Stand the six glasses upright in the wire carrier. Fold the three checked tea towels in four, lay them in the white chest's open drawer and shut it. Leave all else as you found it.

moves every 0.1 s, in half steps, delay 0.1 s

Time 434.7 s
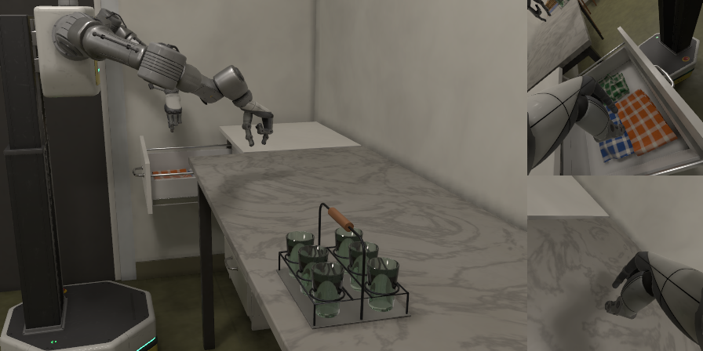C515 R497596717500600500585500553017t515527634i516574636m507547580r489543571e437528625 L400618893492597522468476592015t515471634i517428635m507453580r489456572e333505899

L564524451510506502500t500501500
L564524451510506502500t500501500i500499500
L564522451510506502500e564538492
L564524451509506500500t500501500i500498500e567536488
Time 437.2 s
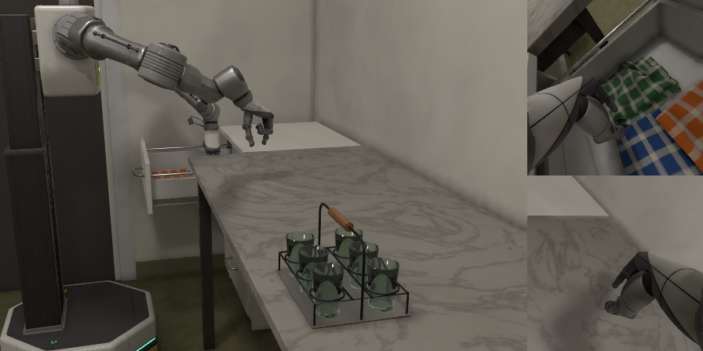C515 R497596717500600500585500553017t515527634i516574636m507547580r489543571e437528625 L443653865494596526479473594019t515474634i517425635m507453580r489456572e375545884

L494514516469502494500t500501500
L494514516469500494500
L493516518469500494500
L495520518469500494500i499499500
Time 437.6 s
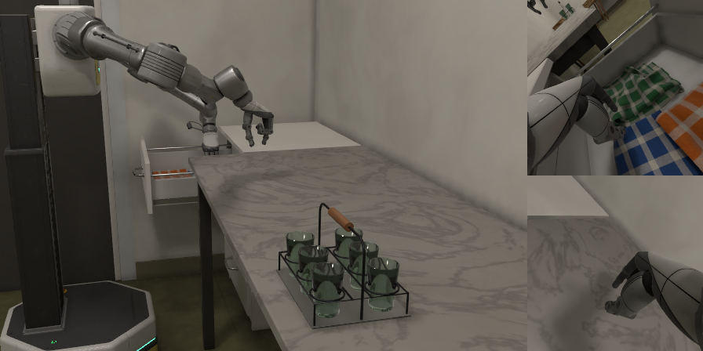C515 R497596717500600500585500553017t515527634i516574636m507547580r489543571e437528625 L442656867499600506479493597020t514474634i517424635m507453580r489456572e372552881

L495522518471500493500
L497528514475500493500
L497526508485500496500
L494514496493500499500e579516422
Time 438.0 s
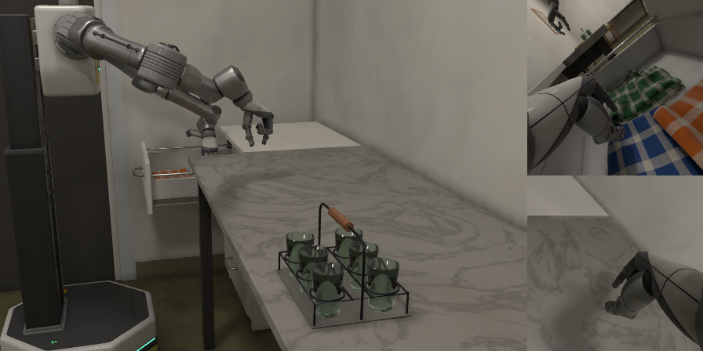C515 R497596717500600500585500553017t515527634i516574636m507547580r489543571e437528625 L442662871505598482479519596021t514475634i516424635m507453580r489456572e380562870

L491502495e543504459
hold
hold
hold
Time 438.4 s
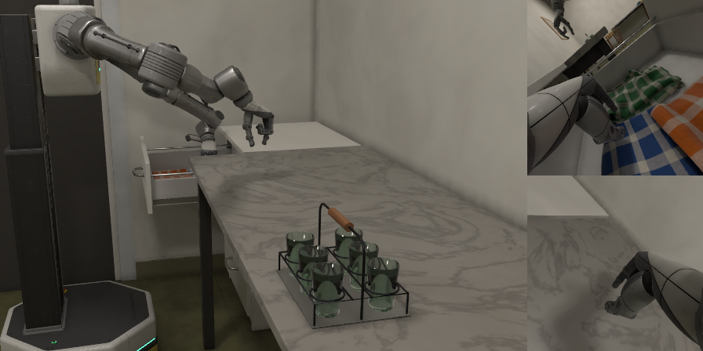C515 R497596717500600500585500553017t515527634i516574636m507547580r489543571e437528625 L441664870506597478479523595021t514475634i516423635m507453580r489456572e390564861

hold
hold
Le525496483
Le543498468
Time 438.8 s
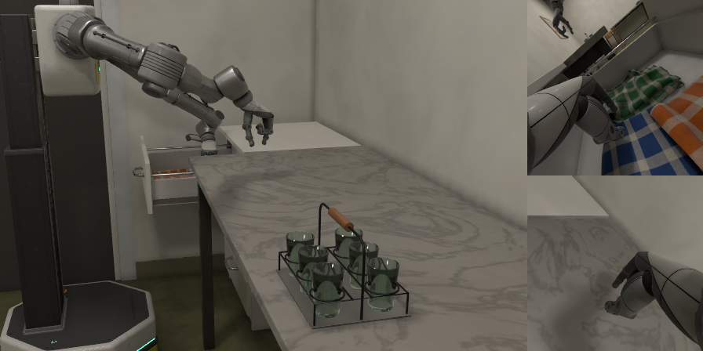C515 R497596717500600500585500553017t515527634i516574636m507547580r489543571e437528625 L441664870505597478479522595021t514475634i516423635m507453580r489456572e390564860

Le541502465
Re503506503 Le530504474
Re503506503 Le521504482
L497496497e513504490
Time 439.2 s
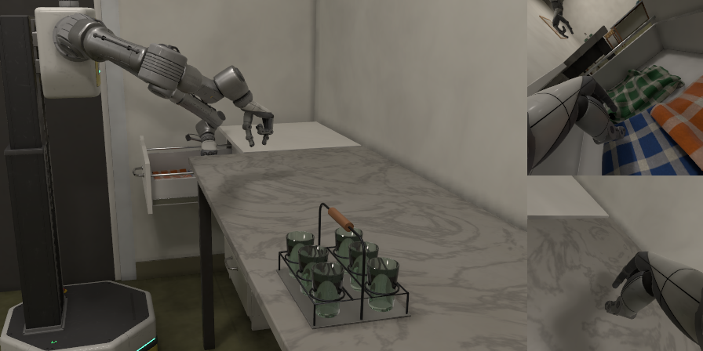C515 R497596717500600500585500553017t515527634i516574636m507547580r489543571e437529624 L441664870506598479479522595021t514475634i516423635m507453580r489456572e399564853

Le506504498
hold
hold
hold
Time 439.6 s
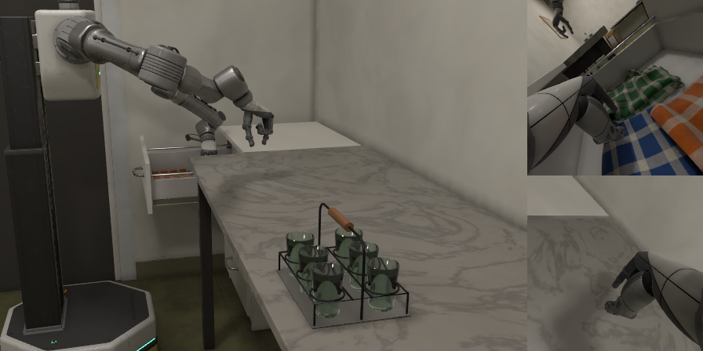C515 R497596717500600500585500553017t515527634i516574636m507547580r489543571e437529624 L441664870506598479479522595021t514475634i516423635m507453580r489456572e402565851

L497498499
L499500503502500499500
L502502510504500498500
L505504515506500498500
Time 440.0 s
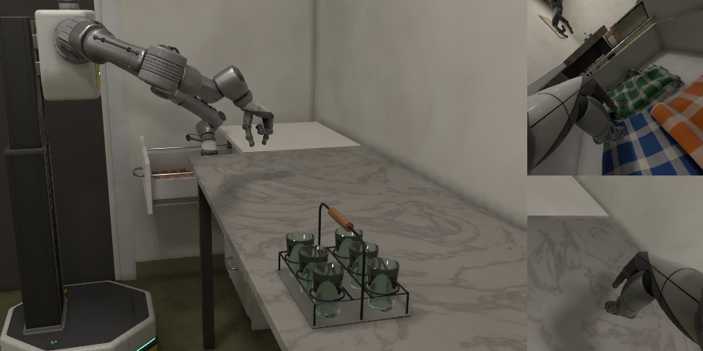C515 R497596717500600500585500553017t515527634i516574636m507547580r489543571e437529624 L442664871506598479479521595021t514475634i516423635m507453580r489456572e401565852

L505506517505500496500
L505504515507498495500e446506556
L502500514506498493500e445502550
L500494511508498492500e442500552
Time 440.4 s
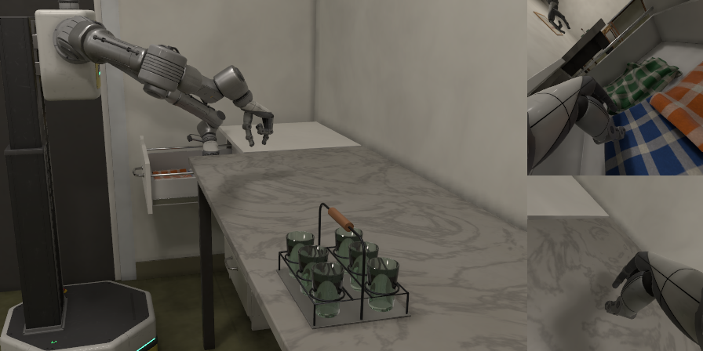C515 R497596717500600500585500553017t515527634i516574636m507547580r489543571e437529624 L443666875508598484479518596021t514475634i516423635m507453580r489456572e392566861

L495488504508498492500e432496558
L489484496505498491500
L485482487502498490500
L486478482501498493500
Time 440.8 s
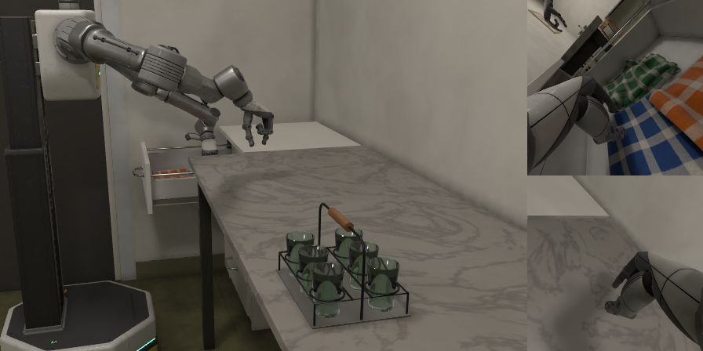C515 R497596717500600500585500553017t515527634i516574636m507547580r489543571e437529624 L443665876513598488479514597021t514475634i516423635m507453580r489456572e377564873

L481476478499500494500
L481478478499500494500
L484480479
L487486484
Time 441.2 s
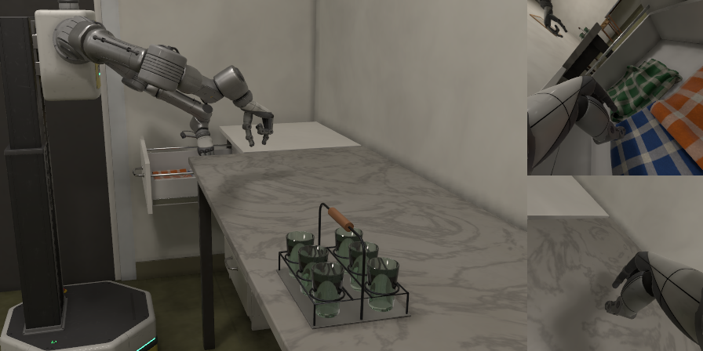C515 R497596717500600500585500553017t515527634i516574636m507547580r489543571e437529624 L440661872516598489479514597021t514475634i516423635m507453580r489456572e366560881

L492492491499500498500
L497496497
hold
hold
hold
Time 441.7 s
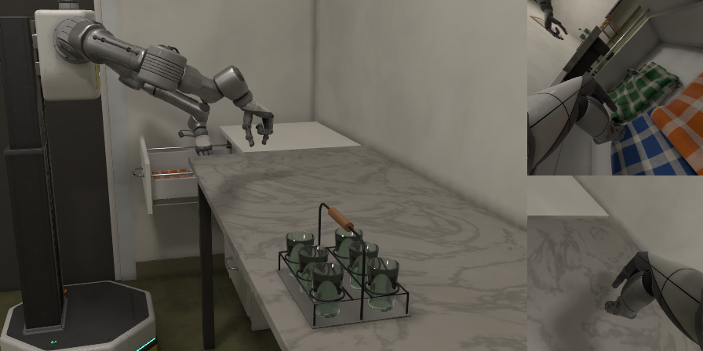C515 R497596717500600500585500553017t515527634i516574636m507547580r489543571e437529624 L439659870518598489479515597021t514475634i516423635m507453580r489456572e362559883

Le498508496
L497496499
R497496499e503504503 Le497508503
Re504506500 Le497508508
Re504510500 Le494512511
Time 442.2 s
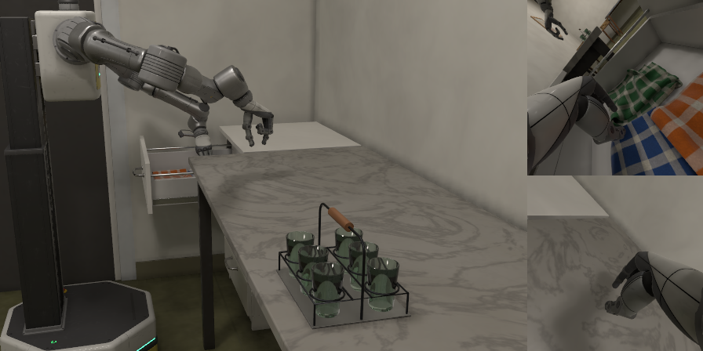C515 R497596717500600500585500553017t515527634i516574636m507547580r489543571e437529624 L438659870518598489479515597021t514475634i516423635m507453580r489456572e361560884

Re504512500 Le493512514
Re504514500 L499496498e493514514
Re504516500 Le491516515
Re504518500 Le492516512
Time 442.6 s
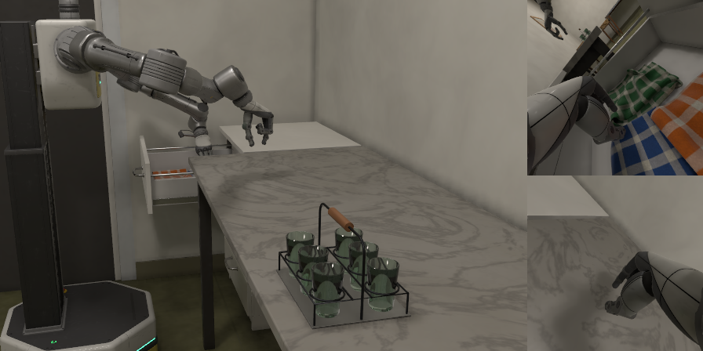C515 R497596717500600500585500553017t515527634i516574636m507547580r489543571e437532623 L438659870518598489479514597021t514475634i516423635m507453580r489456572e359562887

Re503518501 Le492516512
Re503516501 Le494516511
Re503516503 Le495516509
Re503514503 Le497514508
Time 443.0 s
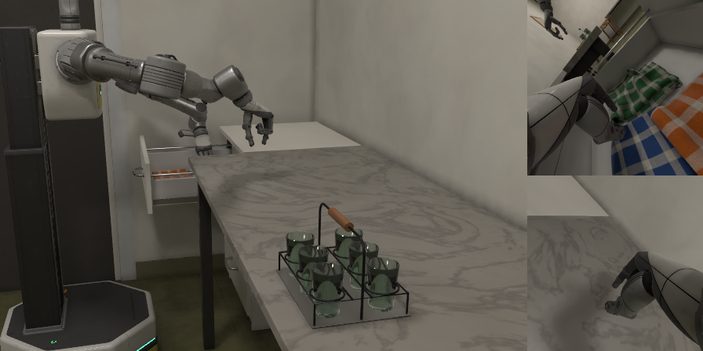C515 R497596717500600500585500553017t515527634i516574636m507547580r489543571e437535623 L438659870518598489479514597021t514475634i516423635m507453580r489456572e356565890

R499498498
R499500498e503510503 L499500498e501510502
hold
hold
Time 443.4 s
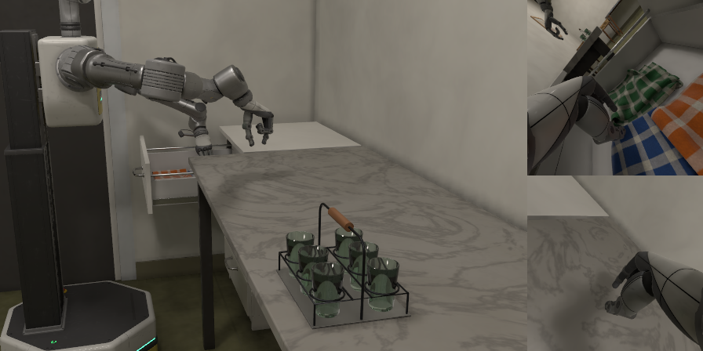C515 R497596717500600500585500553017t515527634i516574636m507547580r489543571e437537622 L439659870518598489479515597021t514475634i516423635m507453580r489456572e355566892

hold
L497500499
hold
hold
L503518501493500499500
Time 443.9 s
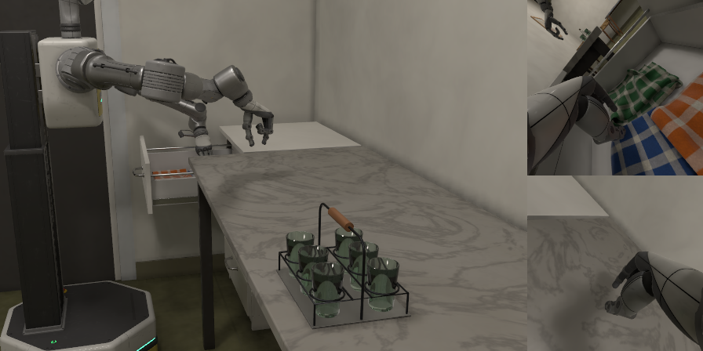C515 R497596717500600500585500553017t515527634i516574636m507547580r489543571e437537622 L438659870518598489479515597021t514475634i516423635m507453580r489456572e355567892

L508538503488500497500
L511550504485498496500
L509544505488498497500
L503528501493500499500
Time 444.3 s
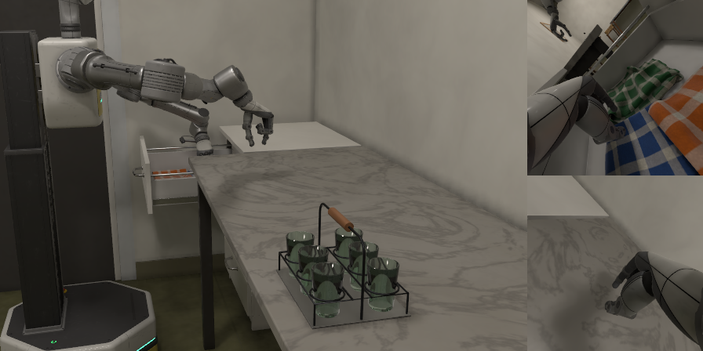C515 R497596717500600500585500553017t515527634i516574636m507547580r489543571e437537622 L440665870520596482479522595021t514475634i516423635m507453580r489456572e358575888

L499508498497500499500
hold
hold
L500498500
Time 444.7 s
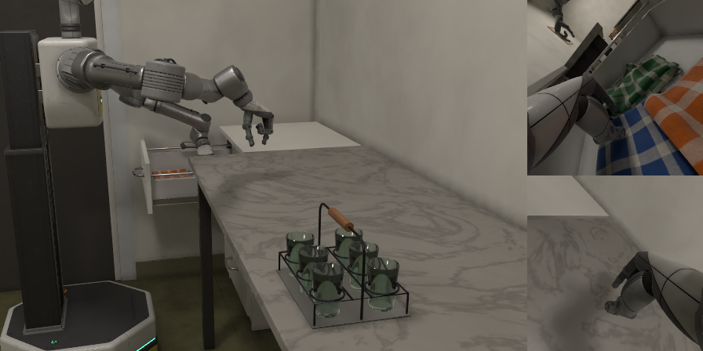C515 R497596717500600500585500553017t515527634i516574636m507547580r489543571e437537622 L441669870520595478479526594021t514475634i516423635m507453580r489456572e360579885

hold
hold
L499500498
hold
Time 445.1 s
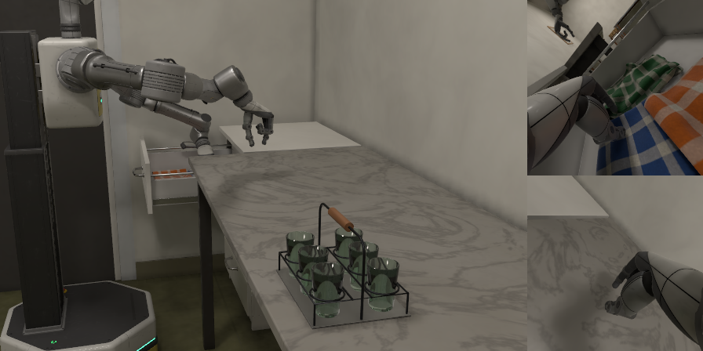C515 R497596717500600500585500553017t515527634i516574636m507547580r489543571e437537622 L441669871520595478479526594021t514475634i516423635m507453580r489456572e360579885

L499500498
L499500498
L499502498
hold
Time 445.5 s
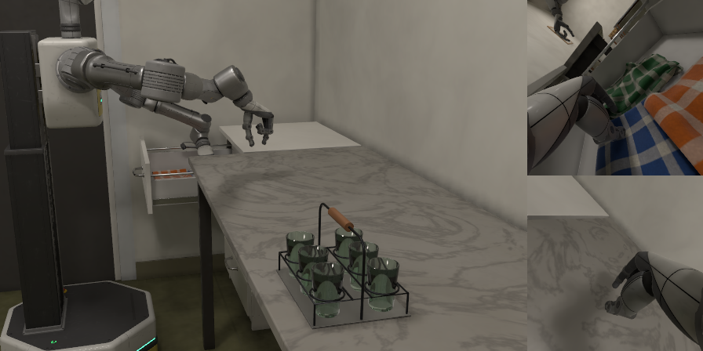C515 R497596717500600500585500553017t515527634i516574636m507547580r489543571e437537622 L441670870520595478479526594021t514475634i516423635m507453580r489456572e361579885

hold
L499500498
hold
L498498501
L498498505503500501500
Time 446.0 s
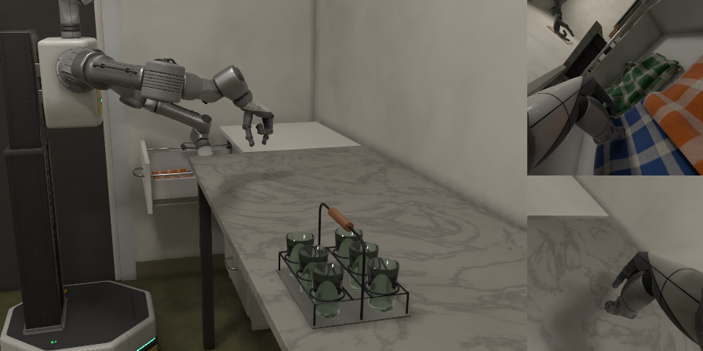C515 R497596717500600500585500553017t515527634i516574636m507547580r489543571e437537622 L441670870520595478479526594021t514475634i516423635m507453580r489456572e361580885

L499500507504500500500t500501500
L498502512507502501500
L497502514509502500500
L499502513510500502500
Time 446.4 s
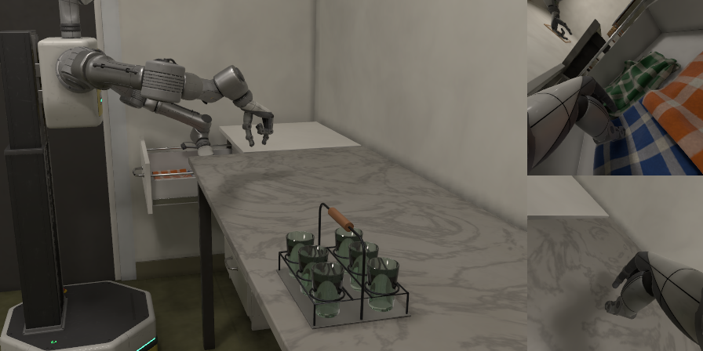C515 R497596717500600500585500553017t515527634i516574636m507547580r489543571e437537622 L441671872520596481479523595021t514475634i516423635m507453580r489456572e361579885

L498502512512500502500
L500504509514500503500
L499504507514500503500
L499502507515500504500
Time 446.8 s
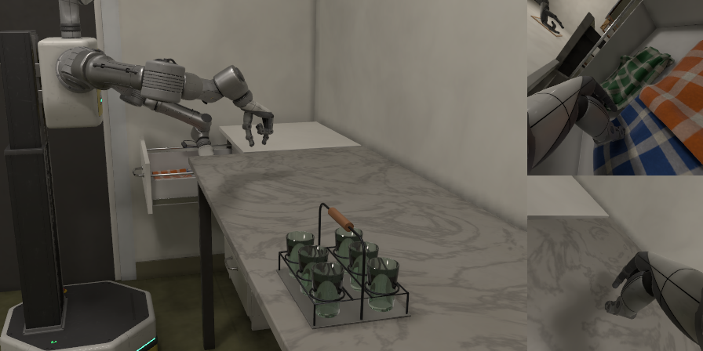C515 R497596717500600500585500553017t515527634i516574636m507547580r489543571e437537622 L441671875518598488479516596020t514474634i516423635m507453580r489456572e361577886

L500500509517500504500t499503500
L499502507517500504500t499503501
L499502503514500503500t499503501
L498502501513500501500
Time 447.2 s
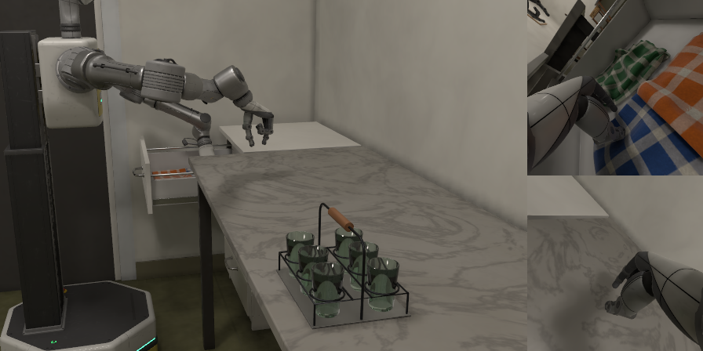C515 R497596717500600500585500553017t515527634i516574636m507547580r489543571e437537622 L441672877515599501479503598021t514475634i516423635m507453580r489456572e361574887

L498502501512500502500
L498502501510500502500
L500504500t500501500
Lt500499499
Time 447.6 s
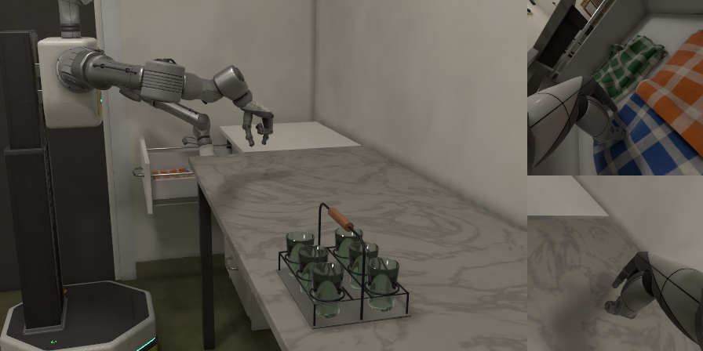C515 R497596717500600500585500553017t515527634i516574636m507547580r489543571e437537622 L441673878513599509479494598023t514477635i516423635m507453580r489456572e361572888

hold
Li500501500
hold
L498504501
Lt500498500i500503500
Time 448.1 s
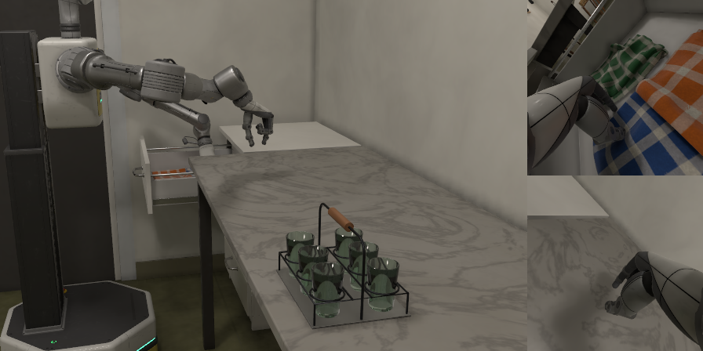C515 R497596717500600500585500553017t515527634i516574636m507547580r489543571e437537623 L441673878513599509479494598022t514476634i516423635m507453580r489456572e361572888

L498502501t500496500i500504500
hold
Lt500496500i500505500
Lt500497500i500505500
Lt500497500i500505500
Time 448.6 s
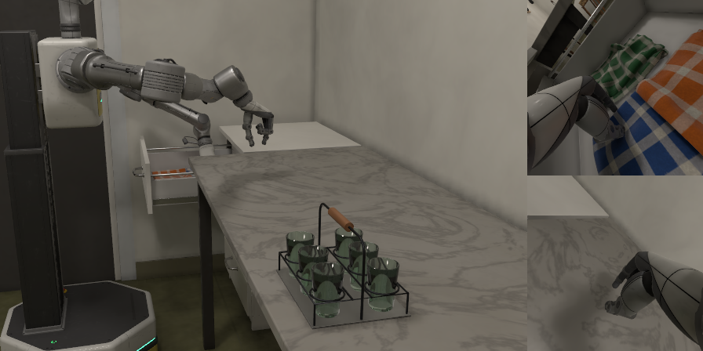C515 R497596717500600500585500553017t515527634i516574636m507547580r489543571e437537622 L441673878513599509479494598017t515472634i516424635m507453580r489456572e361572888

Lt501497500i501506500
Li501506500
Lt501497501i501507500
Li501507499
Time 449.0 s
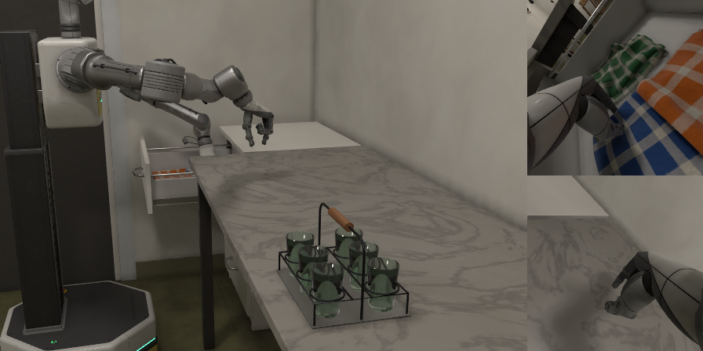C515 R497596717500600500585500553017t515527634i516574636m507547580r489543571e437537622 L441672878513599509479494598011t516468634i516429636m507453580r489456572e361572888

Lt501496500i501508499
Lt501494500i501507500
hold
Lt501494500i501506500
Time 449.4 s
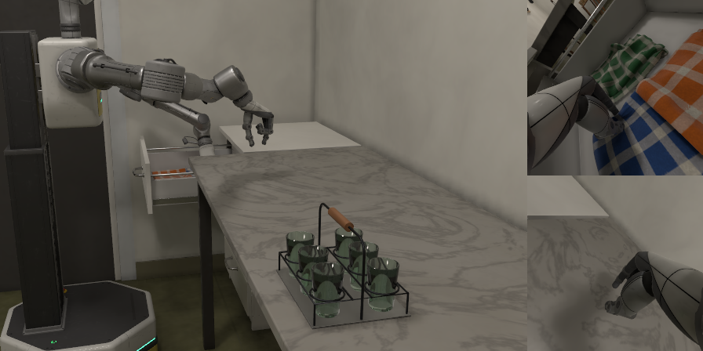C515 R497596717500600500585500553017t515527634i516574636m507547580r489543571e437537622 L441673878513599510479493597004t516464635i517435636m507453580r489456572e361572888

Lt501494499i501508499
Lt501494500i501509499
Lt501494500i501508499
Lt501494500i501508498
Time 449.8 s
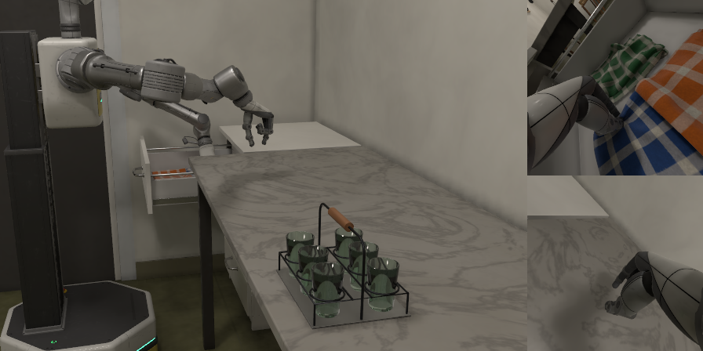C515 R497596717500600500585500553017t515527634i516574636m507547580r489543571e437537622 L441673878513599510479493597000t517460635i517440637m507453580r489456572e361572888

Lt501493499i500504499
Lt501489497i502511497r500500499
Lt502483494i503518494m500500497r500500497
Lt502478492i504523491
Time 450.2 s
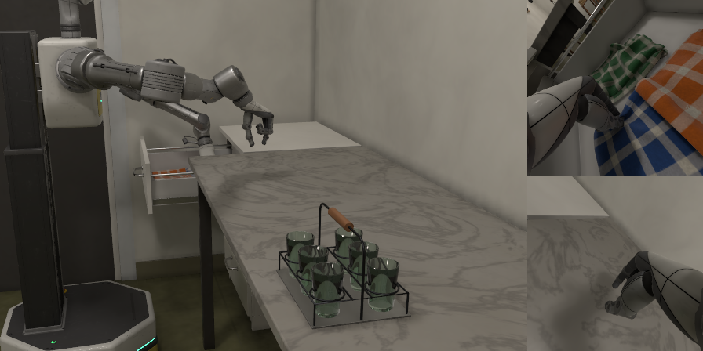C515 R497596717500600500585500553017t515527634i516574636m507547580r489543571e437537622 L441672878513599510479493597000t517458636i517441637m507453580r489456571e361572888

Lt503478491m500500496r500500497
L497504499500500500500t503478491m500500497r500500497
Lt502478492m500500497r500500497
L497502499t503478492m500500497r500500497
L500494500500500500500t503478492m500500497r500499497
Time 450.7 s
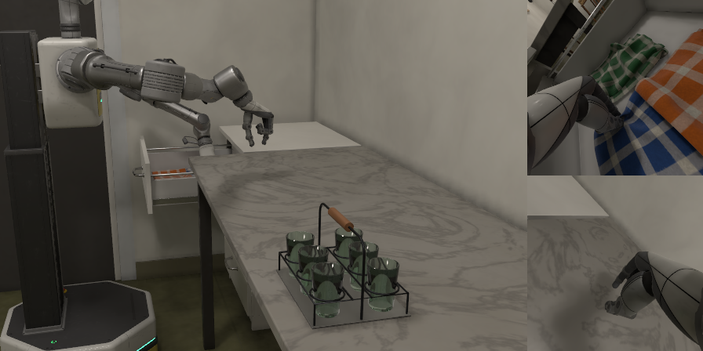C515 R497596717500600500585500553017t515527634i516574636m507547580r489543571e437537622 L441673878513599510479493597000t517459635i519442636m507452575r489456566e361572888

L503484503503500501500t503478492m500500497r500499497
L506472504t503478492m500500497r500499497
L506464504504500500500t503478492m500500497r500499497
L507460506t503478492m500499497
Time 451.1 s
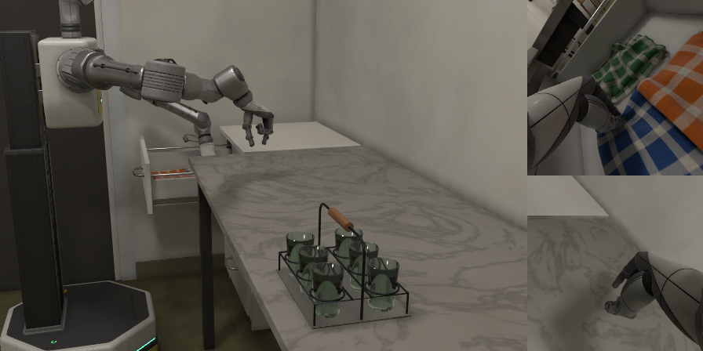C515 R497596717500600500585500553017t515527634i516574636m507547580r489543571e437537622 L442671879513599511479492597000t517458635i519442636m507452571r489455563e361570889

L505460507t503478492r500499499
L501460508500498500500t503478492r500499499
L500460509t503478492
L498460510t503478492
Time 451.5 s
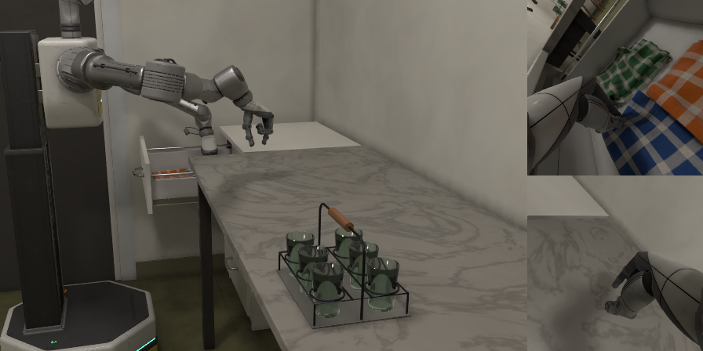C515 R497596717500600500585500553017t515527634i516574636m507547580r489543571e437537622 L443662881513598513478490597000t517458635i519442636m507451568r489454561e360565891

L498460510t503478492
L498462510t503478492e499476507
L498462510500498500500t503478492e501474508
L497464508t503478492
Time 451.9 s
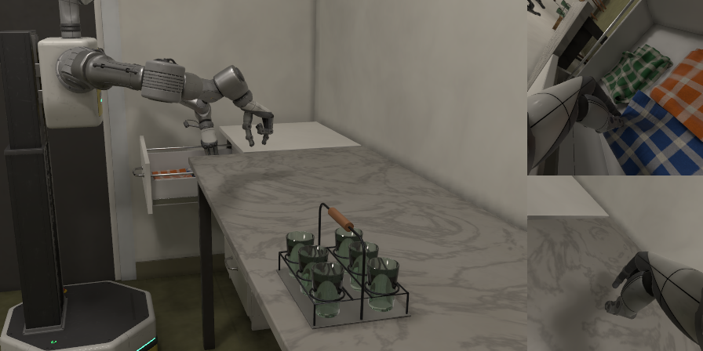C515 R497596717500600500585500553017t515527634i516574636m507547580r489543571e437537622 L443654883513598513478490597000t517458635i519442636m507451568r489454560e358560893

L497466508t503478492
L498472505t503478492
L498478505t503478492
L499488503t503478492
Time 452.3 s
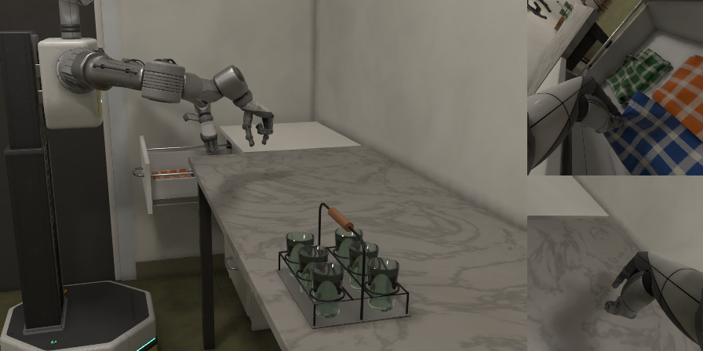C515 R497596717500600500585500553017t515527634i516574636m507547580r489543571e437538622 L443647885513598513477490597000t517458635i519442636m507451568r489454560e356555895

Lt503478492
Lt503478492
Lt503478492
Lt503478492
Lt503478492
Lt503478492
Lt503478492
Lt503478492
Lt503478492
Lt503478492
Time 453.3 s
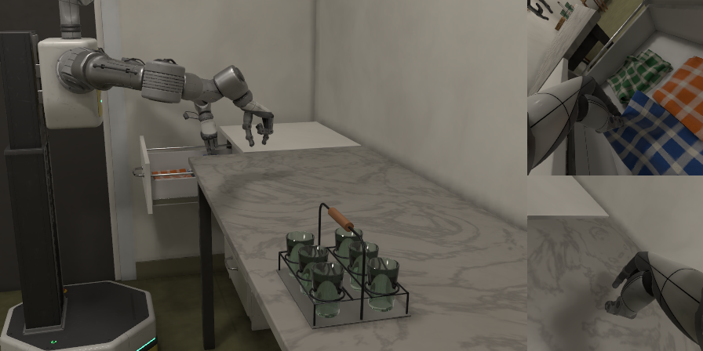C515 R497596717500600500585500553017t515527634i516574636m507547580r489543571e437538622 L443646885512598513477490597000t517458635i519442636m507451568r489454560e356555895

Lt503478492
L497490499t503478492
L498478496t503478492
L498466494497498499500t503478492
L497458493496498500500t503478492
L497456493494500501500t503478492
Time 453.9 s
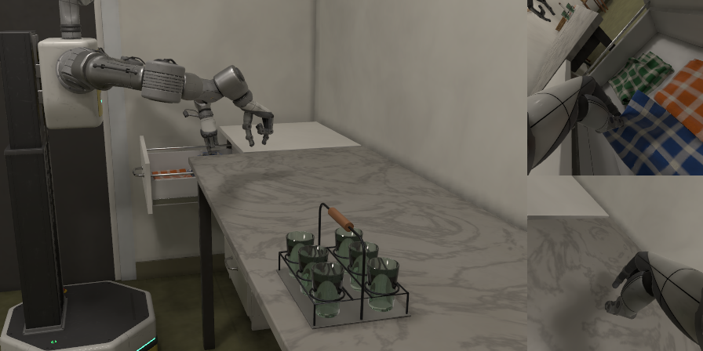C515 R497596717500600500585500553017t515527634i516574636m507547580r489543571e437538622 L443642885513598513476491597000t517458635i519442636m507451568r489454560e355553896

L499458492493500499500t503478492
L499464494t503478492
L498472494497500499500t503478492
L498482496497500499500t503478492
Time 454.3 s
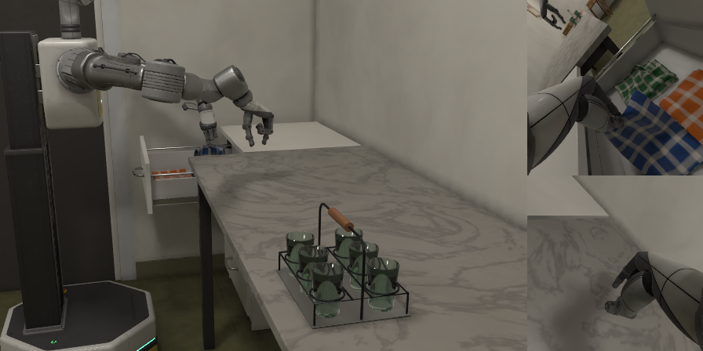C515 R497596717500600500585500553017t515527634i516574636m507547580r489543571e437538622 L442634883513599509476494597000t517458635i519442636m507451568r489454560e353549897

Lt503478492
Lt503478492
Lt503478492
Lt503478492
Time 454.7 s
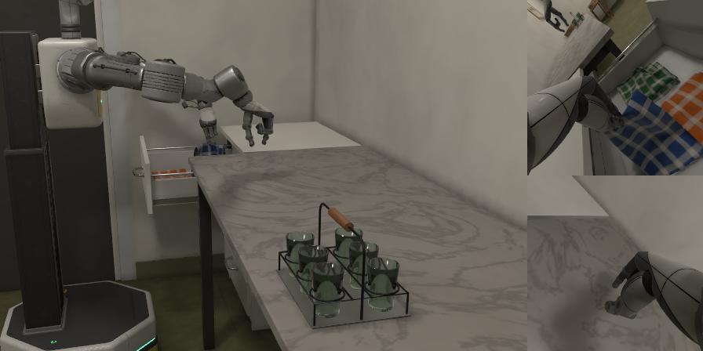C515 R497596717500600500585500553017t515527634i516574636m507547580r489543571e437538622 L442632883513599508476496597000t517458635i519442636m507451568r489454560e352548897

Lt503478492
Lt503478492
Lt503478492
L498490496t503478492
L500476491497500499500t503478492
L500462485496498500500t503478492
L500452480493498499500t503478492e499478503
L502450475493500499500t503478492
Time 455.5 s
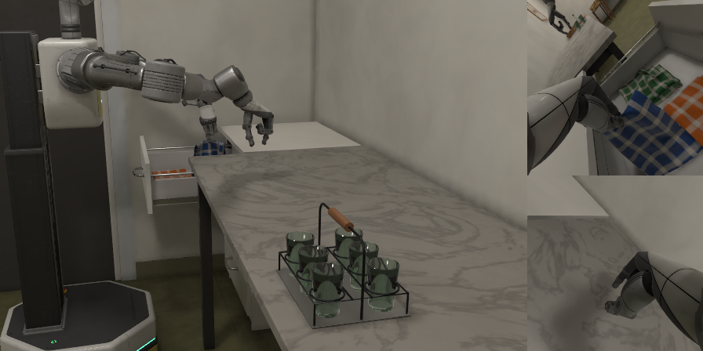C515 R497596717500600500585500553017t515527634i516574636m507547580r489543571e437538622 L443628881514599506475497597000t517458635i519442636m507451568r489454560e351546897

L504454470493500499500t503478492
L505458465493500499500t503478492
L505462467t503478492
L503470472496500500500t503478492
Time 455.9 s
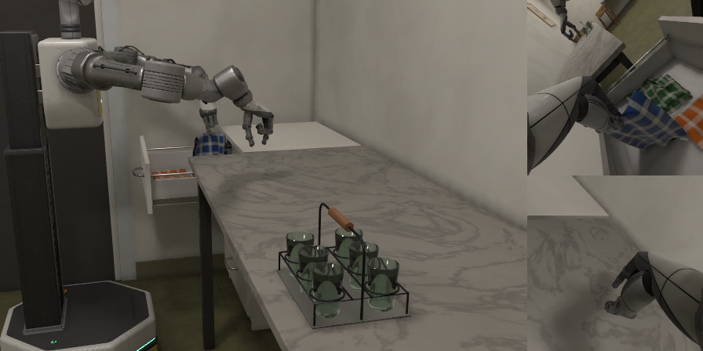C515 R497596717500600500585500553017t515527634i516574636m507547580r489543571e437538622 L444618875515599501475502597000t517458635i519442636m507451568r489454560e351542898

L501476478t503478492
L501484487497500499500t503478492
Lt503478492
L499496498t503478492
